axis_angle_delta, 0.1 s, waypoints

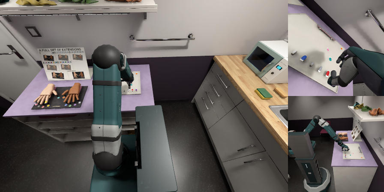R 10 -578 88, 0 0 -100, -11 -99 0, 18, tips 17 24 106, 17 70 108, 6 43 74. Base. Head -94 52. Camera -65 98 781, -4 -62 -78, -100 7 0

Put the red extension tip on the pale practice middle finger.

position: -1.1 0.0 -3.0; rotation: 0.06 0.65 0.76 5.5; gripper: 1.8; thumb: -0.1 0.0 0.0; index: 0.0 0.0 0.0; middle: 0.0 0.0 -0.1
base: -0.1 0.0 0.0
head: 0.4 0.0
